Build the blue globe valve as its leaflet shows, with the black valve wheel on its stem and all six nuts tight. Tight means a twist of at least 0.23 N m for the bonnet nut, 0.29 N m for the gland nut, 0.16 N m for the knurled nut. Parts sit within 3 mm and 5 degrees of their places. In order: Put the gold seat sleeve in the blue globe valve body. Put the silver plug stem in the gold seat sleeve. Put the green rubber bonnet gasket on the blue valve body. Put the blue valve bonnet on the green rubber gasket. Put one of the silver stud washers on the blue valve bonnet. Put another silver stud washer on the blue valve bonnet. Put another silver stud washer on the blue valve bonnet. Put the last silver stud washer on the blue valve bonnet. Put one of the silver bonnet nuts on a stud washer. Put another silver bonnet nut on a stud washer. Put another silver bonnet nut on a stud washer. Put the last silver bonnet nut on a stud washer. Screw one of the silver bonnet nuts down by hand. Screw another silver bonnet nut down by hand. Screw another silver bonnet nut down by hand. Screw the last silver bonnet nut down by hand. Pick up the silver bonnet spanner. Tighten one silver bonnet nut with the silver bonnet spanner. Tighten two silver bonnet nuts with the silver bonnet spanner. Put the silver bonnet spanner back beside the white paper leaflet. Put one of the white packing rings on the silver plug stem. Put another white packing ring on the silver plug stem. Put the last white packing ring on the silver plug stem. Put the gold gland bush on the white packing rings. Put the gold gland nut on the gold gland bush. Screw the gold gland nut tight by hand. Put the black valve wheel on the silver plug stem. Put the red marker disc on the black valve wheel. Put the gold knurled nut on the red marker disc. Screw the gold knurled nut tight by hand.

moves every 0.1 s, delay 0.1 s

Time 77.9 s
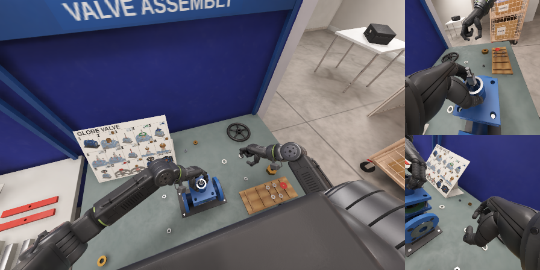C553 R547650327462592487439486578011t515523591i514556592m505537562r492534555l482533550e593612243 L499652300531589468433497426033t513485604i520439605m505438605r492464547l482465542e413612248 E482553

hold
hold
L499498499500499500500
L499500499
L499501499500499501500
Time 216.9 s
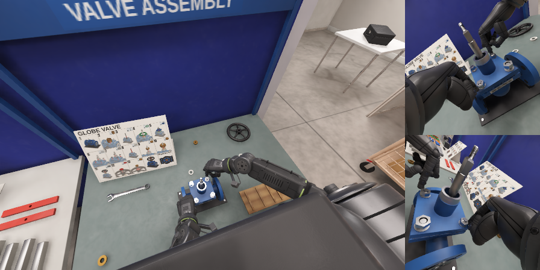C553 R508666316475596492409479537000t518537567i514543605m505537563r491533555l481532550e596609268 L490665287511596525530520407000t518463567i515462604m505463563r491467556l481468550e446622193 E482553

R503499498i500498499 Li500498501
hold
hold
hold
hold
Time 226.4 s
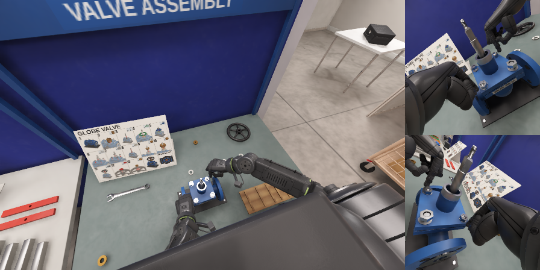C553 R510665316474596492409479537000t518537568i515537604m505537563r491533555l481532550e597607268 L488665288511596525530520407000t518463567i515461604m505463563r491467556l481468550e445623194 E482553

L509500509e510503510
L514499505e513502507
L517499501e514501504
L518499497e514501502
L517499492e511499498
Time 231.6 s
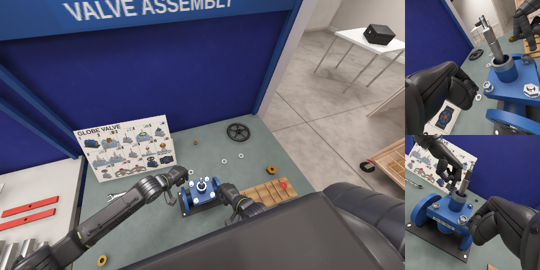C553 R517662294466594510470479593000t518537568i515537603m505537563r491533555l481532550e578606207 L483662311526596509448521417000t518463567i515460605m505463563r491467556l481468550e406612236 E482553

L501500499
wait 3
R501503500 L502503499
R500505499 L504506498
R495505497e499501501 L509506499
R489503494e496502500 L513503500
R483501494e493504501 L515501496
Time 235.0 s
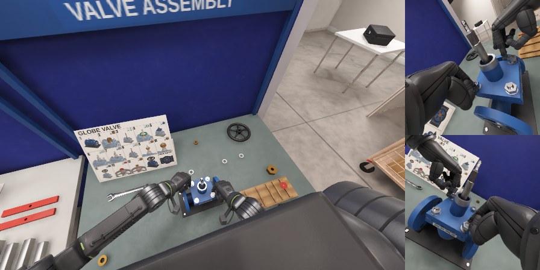C553 R514664297466594510470479593000t518537567i514546606m505537563r491533555l481532550e583609215 L485664305526596509448521417000t518463567i515464603m505463563r491467556l481468550e408614232 E482553

R502500486i500496499 L504499512i500498501
R491500488i500497499 L510499506
R482500492 L514500498
R479499496i500499500 L514500492
R480499502i500501500 L513500486
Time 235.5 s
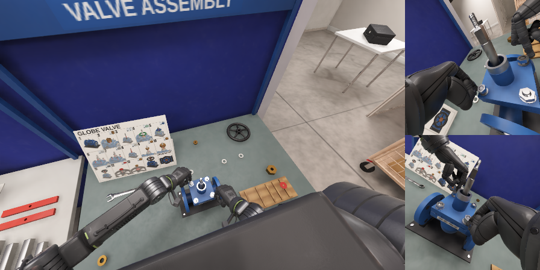C553 R514664292466594510470479593000t518537567i515537603m505537563r491533555l481532550e582607211 L486664310526596509448521417000t518463567i515459605m505463563r491467556l481468550e409614236 E482553

R484499507i500502501 L512500483i500503499
R493500510 L507500481
R501500512 L500499483
R510500509i499502501 L491500490i501505498
R515499505 L486500499i500501500
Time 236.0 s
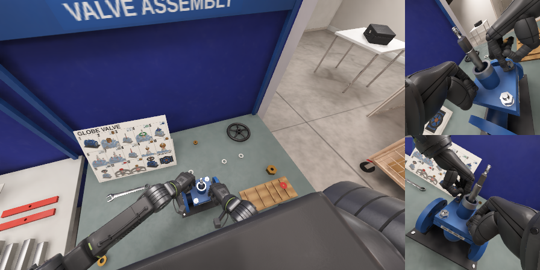C553 R508664295466594510470479593000t518537567i515539604m505537563r491533555l481532550e577611213 L490664304526596509448521417000t518463567i514459605m505463563r491467556l481468550e411617231 E482553

R519500501 L484500508
R520500498 L485500513
R519500492 L490499516i499497501
R513500487i501495499 L496499516i499495502
R502500486i501495498 L504499512i499497501
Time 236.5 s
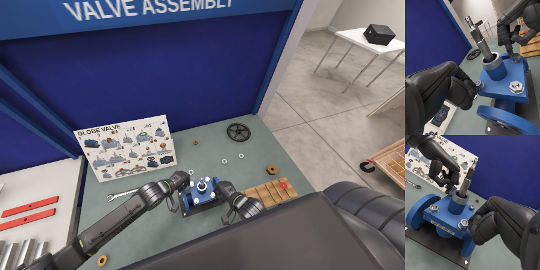C553 R515664296466594510470479593000t518537567i514544606m505537563r491533555l481532550e584608215 L484664307526596508448521417000t518463567i515463604m505463563r491467556l481468550e407614233 E482553

R491500488i500499500 L511500507e508502511
R483500492 L514500499
R480500496 L514499492
R480499502i500501501 L513499486i500501500
R483499506i499503501 L511499484i500502500
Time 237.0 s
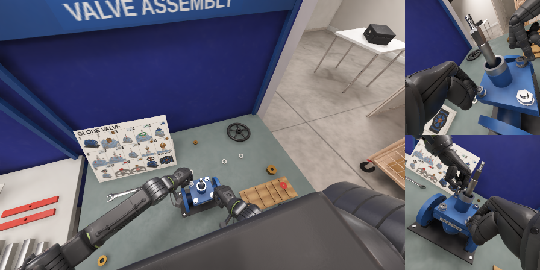C553 R512665292466594510470479593000t518537567i515536603m505537563r491533555l481532550e580607211 L488664309526596509448521417000t518463567i514457605m505463563r491467556l481468550e410615236 E482553

R492499510i499504501 L506500482i501506498
R501500512i500502501 L499500483i501504499
R510500509 L491500490i501503499
R515500505 L486500500i500502500
R519500502 L484500508i500501500
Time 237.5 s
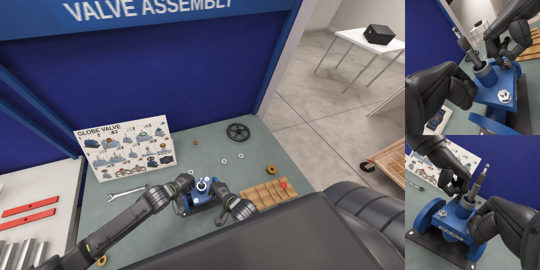C553 R509664296466594510470479593000t518537567i515539604m505537563r491533555l481532550e577611214 L489664303526596509448521417000t518463567i515459605m505463563r491467556l481468550e410616231 E482553

R521500499 L484500514
R518500493i500496499 L489500517
R513500488i500493498 L495499517i499496501
R502500486i500495498 L504499513i499496501
R491500488 L510499507i500499500
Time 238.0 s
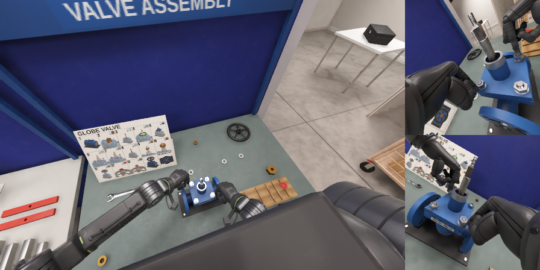C553 R516664295466594510470479593000t518537567i514542605m505537563r491533555l481532550e584607214 L484665308526596508448521417000t518463567i515461604m505463563r491467556l481468550e407613235 E482553

R483499492 L514500498
R480500496 L514500491
R480499501i499504502 L513500486i499497501
R483500506i499506502 L512500484i500503499
R492500510i500503501 L506500482
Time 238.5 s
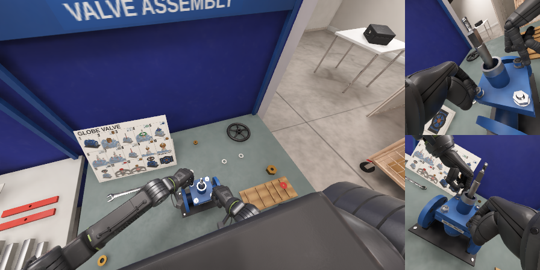C553 R510665292466594510470479593000t518537568i515537604m505537563r491533555l481532550e578608211 L489664308526596509448521417000t518463567i514455606m505463563r491467556l481468550e411615235 E482553

R502500512i500501500 L500499483i501508498
R510499509 L492500490i501506498
R515499505i500499500 L487500499i500502499
R519500502i500497499 L484500508i500499500
R520500498i500495499 L485500513
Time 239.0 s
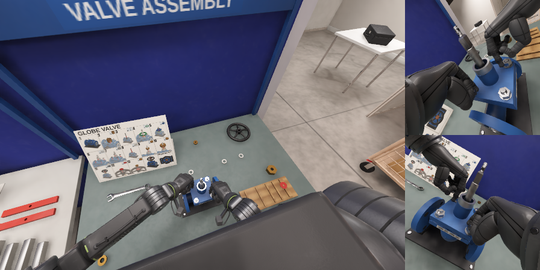C553 R510665297466594510470479593000t518537567i514544606m505537563r491533555l481532550e579610215 L488665304526596509448521417000t518463567i515462604m505463563r491467556l481468550e410615231 E482553

R518500493i501494498 L489499516i499496502
R514500488i501493498 L495499516i499495502
R508500489i501496499 L498499511i499496502
hold
hold
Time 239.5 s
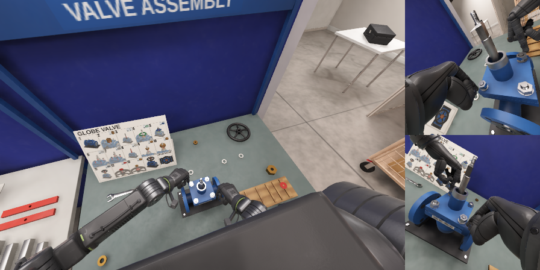C553 R517665294466594510470479593000t518537567i515539604m505537563r491533555l481532550e584606213 L483665309526596509448521417000t518463567i514460604m505463563r491467556l481468550e407613236 E482553

Ri500501500
hold
hold
Li500501500
Ri500501500
R501500499
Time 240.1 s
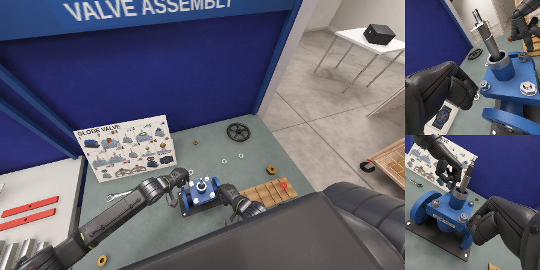C553 R517665294466594510470479593000t518537567i515538604m505537563r491533555l481532550e584606213 L483665310526596509448521417000t518463567i514460605m505463563r491467556l481468550e407613236 E482553

Ri499500500
Ri499503501
R500500500i500501500
Ri500502501
hold
R496499497i500501500 L503500501
R490498494i500501500 L509500502
R484498493 L513500500
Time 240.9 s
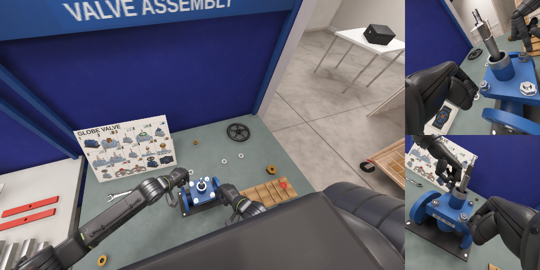C553 R517665294466594510470479593000t518537567i515539604m505537563r491533555l481532550e584606213 L484665310526596509448521417000t518463567i515461604m505463563r491467556l481468550e407613236 E482553

R481498495i499501501 L514500494
R480499499 L513500488
R481499504 L513500484
R487500508i499506502 L510500482
R497500511i500502501 L503500481i501504499
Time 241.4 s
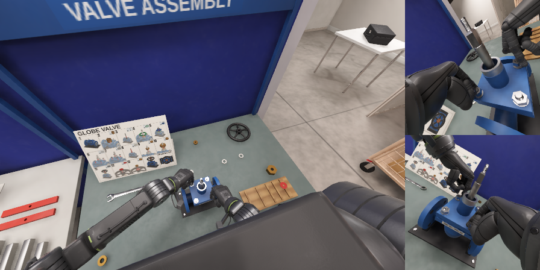C553 R509664293466594510470479593000t518537567i515538604m505537563r491533555l481532550e577609210 L489665308526596509448521417000t518463567i514455606m505463563r491467556l481468550e411616234 E482553

R506499510i500500501e511504514 L495499485i501505499
R513499507e517499511 L488499494i501505498
R517499503 L485500504i500501499
R520500500 L484500511i500499500
R520500496i500495499 L487500515i499497501
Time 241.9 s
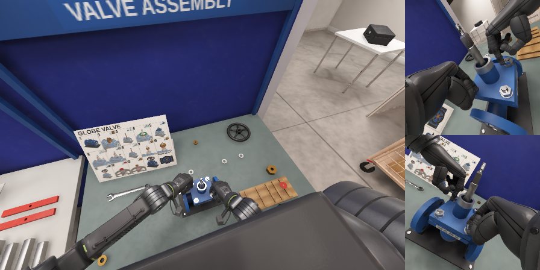C553 R511664297466594510470479593000t518537567i514544606m505537563r491533555l481532550e580610215 L487665304526596509448521417000t518463567i515462604m505463563r491467556l481468550e409615231 E482553

R517500490i500494498 L493500516
R508500486 L500500515i499497502
R496500487i501496499 L508499510
R486500490 L512499503i500501500
R480500494i500499500 L514499494
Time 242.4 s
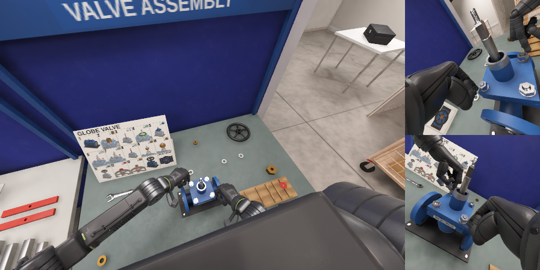C553 R515664293466594510470479593000t518537567i515540604m505537563r491533555l481532550e583606212 L484665310526596508448521417000t518463567i514459605m505463563r491467556l481468550e408613236 E482553

R480500499i499502501 L513500488
R482500504 L513500485
R488500508 L509500483e502503490
R497499511 L503500481
R506499511 L495500485
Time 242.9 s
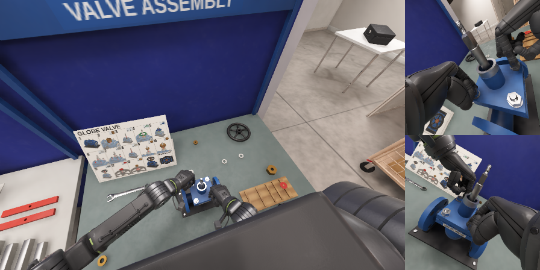C553 R508665293466594510470479593000t518537567i515539604m505537563r491533555l481532550e576610211 L490665306526596509448521417000t518463567i514455606m505463563r491467556l481468550e412616233 E482553

R513499507 L488500493i501506498
R516500503 L484500504
R520500500 L485500511i500501500
R520500496 L489500515i500498501
R518500490 L493499516i500498501
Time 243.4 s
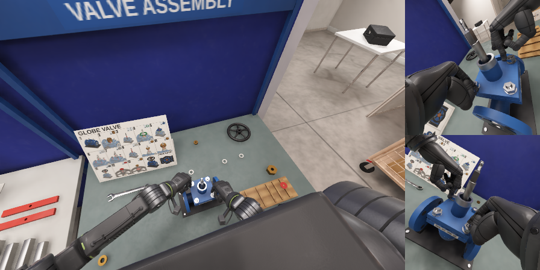C553 R513664297466594510470479593000t518537567i514545606m505537563r491533555l481532550e582610215 L486665305526596509448521417000t518463567i515463603m505463563r491467556l481468550e409614232 E482553

R508500486i501495499 L500499514i499497501
R496500486i501496499 L507499509
R486500490i500499500 L512500502i500499500
R481500494i500501500 L514499495
R480500499 L513500489
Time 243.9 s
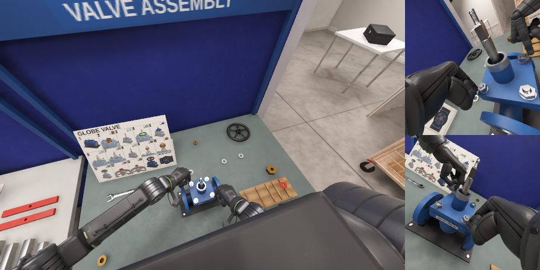C553 R514665293466594510470479593000t518537567i515538604m505537563r491533555l481532550e582607212 L486665310526596509448521417000t518463567i514460604m505463563r491467556l481468550e409614237 E482553

R482500504i500502501 L513500484i500498501
R488500508 L510500481i500501500
R497499511i499502501 L504500480i500504499
R506499510i499502501 L496499485
R512499507 L488500494i501505498
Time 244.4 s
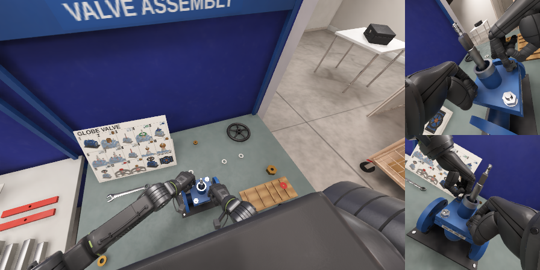C553 R508665294466594510470479593000t518537567i515539604m505537563r491533555l481532550e576610212 L490665305526596509448521417000t518463567i514455606m505463563r491467556l481468550e411616232 E482553

R516500503 L484500504
R520500501 L484500511
R520500496i500498499 L488499515i499497501
R517500490i501494498 L493500517
R508500486i501493498 L500500515i499495502
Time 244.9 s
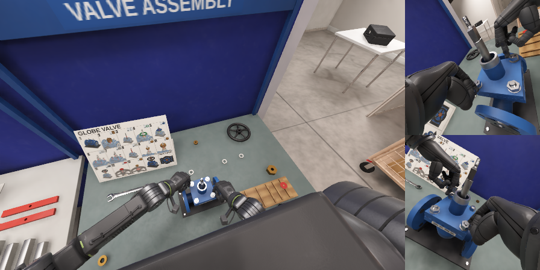C553 R514665296466594510470479593000t518537567i514546606m505537563r491533555l481532550e583609215 L485665306526596509448521417000t518463567i515462603m505463563r491467556l481468550e408614233 E482553

R496500487 L508499510i500500501
R486500490i500499500 L512499502
R481500494 L514499495
R480499499i500502501 L513500489
R481500504 L513500484
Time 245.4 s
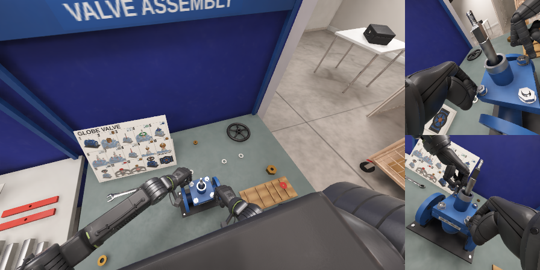C553 R512665292466594510470479593000t518537567i515537603m505537563r491533555l481532550e580607211 L487665310526596509448521417000t518463567i514459605m505463563r491467556l481468550e410614237 E482553

R488499508i499504501 L509500482
R497499511 L504500480
R506499511 L495500485i501505499
R512500507 L488500494
R516500503i500501500 L484500504
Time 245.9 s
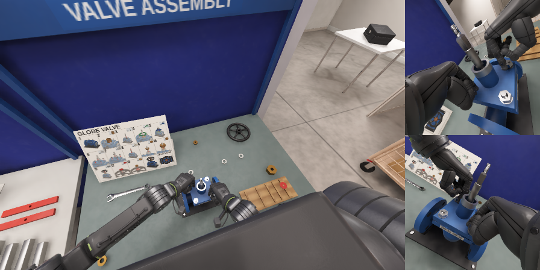C553 R508665296466594510470479593000t518537567i515538604m505537563r491533555l481532550e576611214 L489665304526596509448521417000t518463567i515460605m505463563r491467556l481468550e411616231 E482553

R521500500i500501500 L484500511i500499500
R521500496 L489500515i499499500
R519500490i500496499 L494500516i499499500
R509500485i500496499 L501499513
R496500486 L507499509
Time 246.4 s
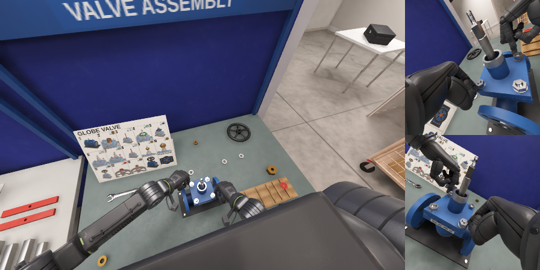C553 R515665295466594510470479593000t518537567i514542605m505537563r491533555l481532550e583608213 L484665308526596508448521417000t518463567i515461604m505463563r491467556l481468550e407613234 E482553

R486500490 L511499502
R480500494 L513500495
R479499499 L513500489i500498501
R480500504i499503501e487510505 L513500484e506506492
R488500509e497511514 L510500482
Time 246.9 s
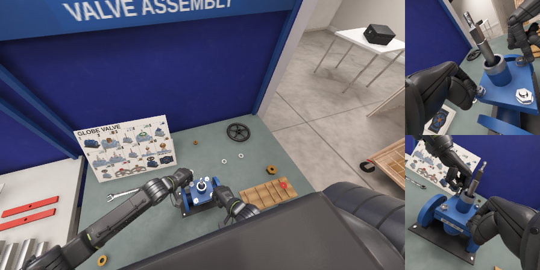C553 R511665292466594510470479593000t518537567i515536603m505537563r491533555l481532550e578608210 L488665309526596509448521417000t518463567i514457605m505463563r491467556l481468550e411615236 E482553

R497499511i500502501e507508518 L504500481
R506499510i500501500 L496500486i501506498
R513499507 L489500494i500506498
R516500502 L484499504i500503499
R519500500i500498499 L484499511i499498501
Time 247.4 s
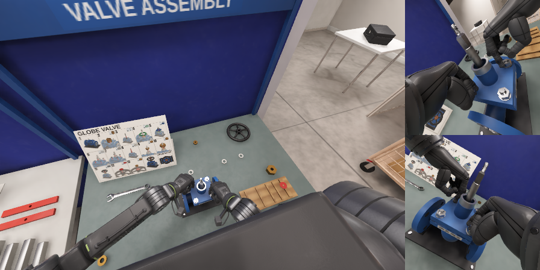C553 R509665296466594510470479593000t518537567i515541605m505537563r491533555l481532550e580611216 L488665303526596509448521417000t518463567i515460604m505463563r491467556l481468550e409615232 E482553

R519500496i501494498 L487499515i500498501
R517500490i501494498 L492500517
R512500489i501493498 L497500514
R506500491
hold
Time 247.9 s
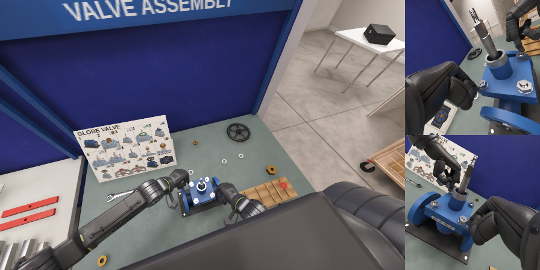C553 R516665294466594510470479593000t518537567i514541605m505537563r491533555l481532550e585607214 L483665309526596508448521417000t518463567i515460605m505463563r491467556l481468550e406613236 E482553

Ri500500501
hold
hold
hold
R494500496 L506499501
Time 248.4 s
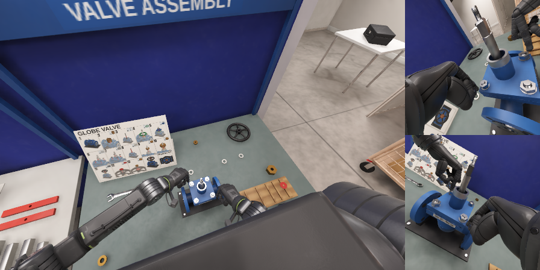C553 R517665294466594510470479593000t518537567i515539604m505537563r491533555l481532550e586606214 L483665310526596509448521417000t518463567i515460605m505463563r491467556l481468550e407613237 E482553

R487500494 L511499501
R481500494 L514499497
R480500496 L514500491
R480500501i500502501 L512500487
R483500506i499505502 L511500483i500502499
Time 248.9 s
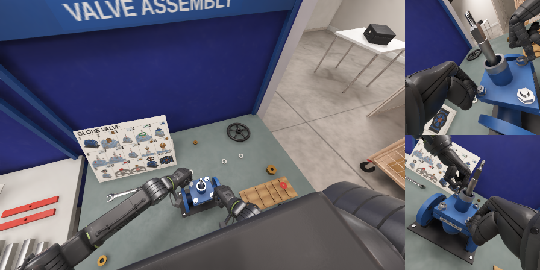C553 R511665292466594510470479593000t518537567i515536603m505537563r491533555l481532550e580608212 L487665310526596509448521417000t518463567i514458605m505463563r491467556l481468550e409614237 E482553

R492499511i499503501 L506500482i500504499
R501499512 L500500482i500504499
R510499509 L492500489i501505499
R515500504 L486500498i501506498
R518500500i500499500 L483500508i501505498
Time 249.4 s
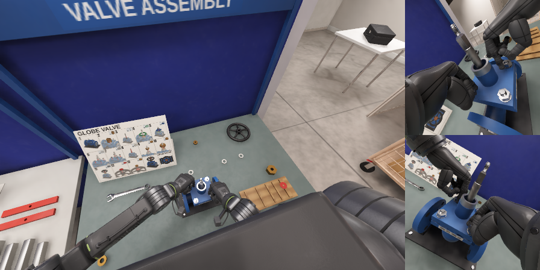C553 R509665296466594510470479593000t518537567i514541605m505537563r491533555l481532550e579611216 L489665303526596509448521417000t518463567i514457606m505463563r491467556l481468550e410616231 E482553

R519500498 L484499514i500503499
R517500493i501496499 L489499517i500499501
R512500488i501492498 L495499516i499498501
R502500486 L504499512i500498501
R492500488500500500500 L511500506
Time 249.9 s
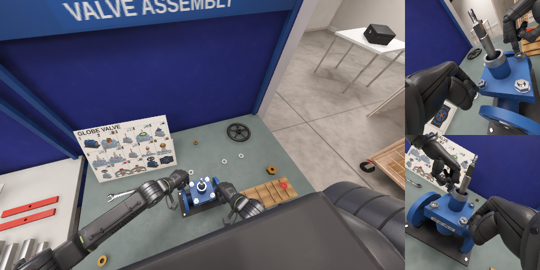C553 R516665295466594510470479593000t518537567i514542605m505537563r491533555l481532550e585607214 L483665308526596508448521417000t518463567i515461604m505463563r491467556l481468550e407613235 E482553

R483500492i500501500 L514499498
R480499496 L514500491
R480499502i500502501 L512500486
R484499506 L512500483
R493499510 L507500481i500504499
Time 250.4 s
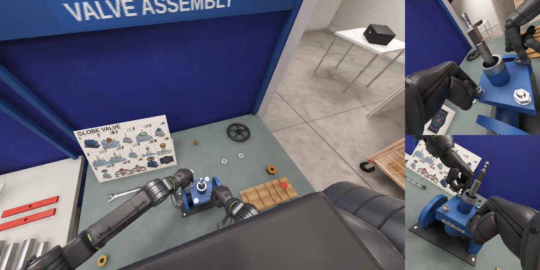C553 R510665292466594510470479593000t518537567i515538603m505537563r491533555l481532550e579609212 L488665308526596509448521417000t518463567i514455606m505463563r491467556l481468550e411615235 E482553

R502500511i499501500 L500500482
R509500509 L491499489i500505498
R514500505 L485499499i501506498
R518500501 L483500508i500502500
R522500498i500502501 L486500514
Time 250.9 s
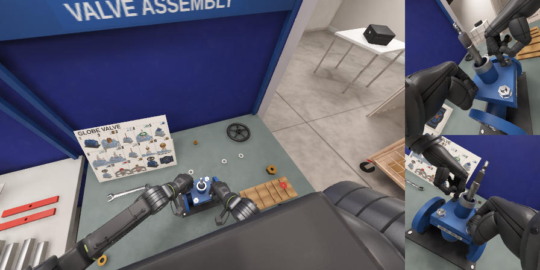C553 R510665297466593510470479593000t518537567i514541605m505537563r491533555l481532550e580611216 L488665304526596509448521417000t518463567i515461604m505463563r491467556l481468550e410615232 E482553

R520500492i500499500 L491500516i500499501
R515500487i501496499 L497499516i500498501
R503500485 L505498511i500498501
R491500488i501496499 L510499506
R482500492i500498499 L513500498
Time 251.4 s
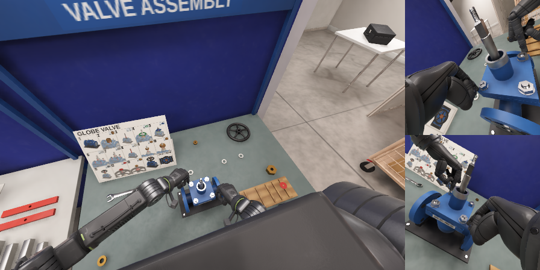C553 R516665294466594510470479593000t518537567i514542605m505537563r491533555l481532550e584607214 L483665310526596509448521417000t518463567i515460605m505463563r491467556l481468550e407613236 E482553

R479499497 L513500492
R480499502 L512500487
R484500506i500502501 L512500483i500502499e504505491
R493500510i500502501 L507500481
R502499511 L500500481
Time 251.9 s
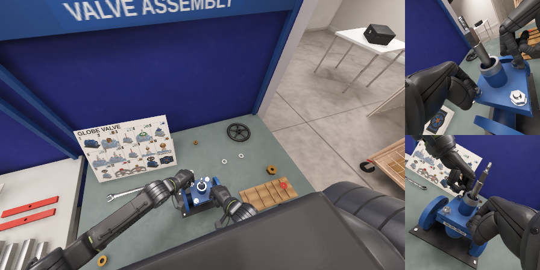C553 R508665293466594510470479593000t518537568i515538604m505537563r491533555l481532550e578610212 L489665307526596509448521417000t518463567i514454606m505463563r491467556l481468550e411616234 E482553

R510499509i499502501 L491499489i501506498
R514499505 L485499499
R518500502 L484499508
R521500498 L486500513i499498501
R519500492 L491500515
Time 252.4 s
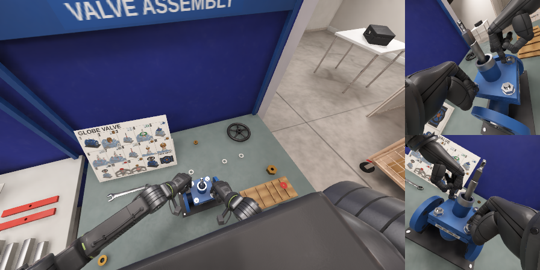C553 R512665297466594510470479593000t518537567i514544606m505537563r491533555l481532550e582610216 L486665305526596509448522417000t518463567i515462604m505463563r491467556l481468550e408614233 E482553

R514500487 L496500515i499496501
R502500485i501495498 L505499511i500498501
R491500488 L510499506
R482500492i500501500 L513499499
R480499496i500501501 L513499492
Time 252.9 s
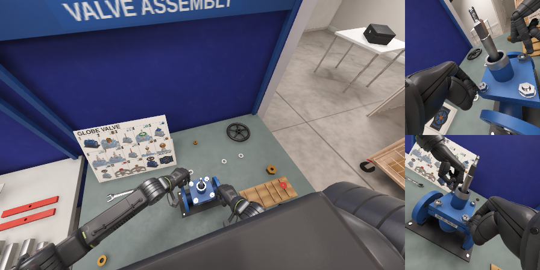C553 R515665293466594510470479593000t518537567i515538604m505537563r491533555l481532550e583607213 L485665310526596508448521417000t518463567i515460605m505463563r491467556l481468550e407613238 E482553

R481499502i500501500 L513500487
R484499506 L512500483i500503499
R492500510i499503501 L507500482i500504499
R501499511i500500501 L500500482
R510499509 L491499489i501506498
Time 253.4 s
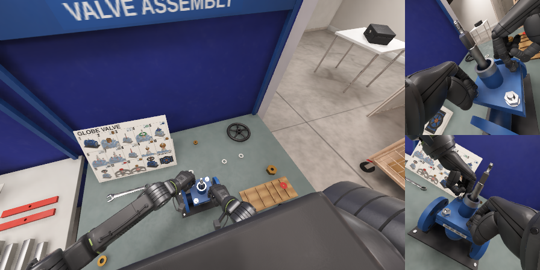C553 R508665294466594510470479593000t518537567i515539604m505537563r491533555l481532550e576610212 L490665305526596509448521417000t518463567i514454606m505463563r491467556l481468550e411616233 E482553

R515499505i500501500 L485500498i501506498
R518500501i499501500 L483499508
R521501498i499500500 L485500514
R520501492i500497499 L491500516i500499500
R515500487i501495499 L497499515
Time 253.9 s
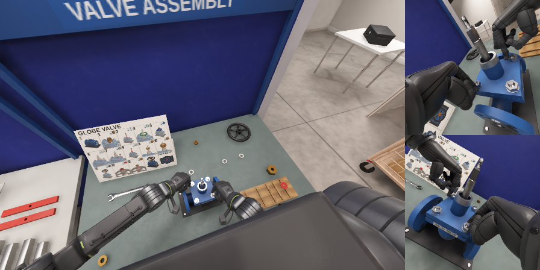C553 R514665297466594510470479593000t518537567i514545606m505537563r491533555l481532550e583609215 L485665305526596508448521417000t518463567i515463603m505463563r491467556l481468550e408613233 E482553

R502499485 L505498511i500498501
R491499488 L510499506
R482500492 L513500499
R479500497 L513500492
R480500502 L513500487
